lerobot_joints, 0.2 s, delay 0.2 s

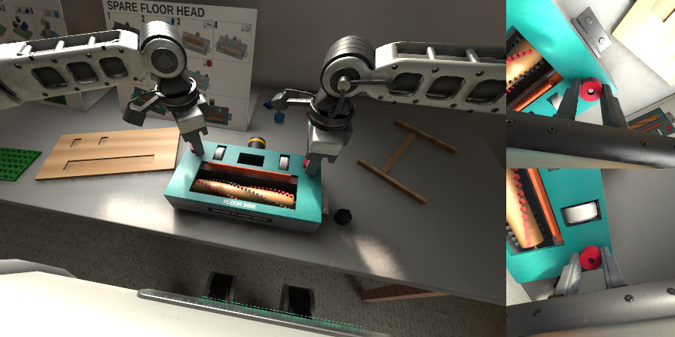R joints 89 29 -96 108 -92 85 -10, 394 -71 76, 0 0 -100, 100 -2 0, 28. L joints 80 50 -85 113 84 -90 10, 404 191 75, 0 -1 -100, 79 61 0, 28. Torso joints 324. Base. Head 9 55. Camera 112 11 427, 57 9 -81, 16 -99 0
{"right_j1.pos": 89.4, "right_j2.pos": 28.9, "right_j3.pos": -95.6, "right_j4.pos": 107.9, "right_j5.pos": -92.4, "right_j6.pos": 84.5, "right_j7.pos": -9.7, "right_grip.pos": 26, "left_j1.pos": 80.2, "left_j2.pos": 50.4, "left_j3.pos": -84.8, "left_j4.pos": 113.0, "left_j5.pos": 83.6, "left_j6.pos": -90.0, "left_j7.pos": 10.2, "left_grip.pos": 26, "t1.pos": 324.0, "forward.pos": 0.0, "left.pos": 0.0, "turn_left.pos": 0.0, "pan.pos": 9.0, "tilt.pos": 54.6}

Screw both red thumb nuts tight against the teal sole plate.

{"right_j1.pos": 88.7, "right_j2.pos": 28.9, "right_j3.pos": -95.0, "right_j4.pos": 107.8, "right_j5.pos": -92.9, "right_j6.pos": 85.0, "right_j7.pos": 41.6, "right_grip.pos": 0, "left_j1.pos": 80.4, "left_j2.pos": 50.9, "left_j3.pos": -85.4, "left_j4.pos": 113.4, "left_j5.pos": 83.3, "left_j6.pos": -89.4, "left_j7.pos": -41.7, "left_grip.pos": 0, "t1.pos": 325.0, "forward.pos": 0.0, "left.pos": 0.0, "turn_left.pos": 0.0, "pan.pos": 9.2, "tilt.pos": 54.5}
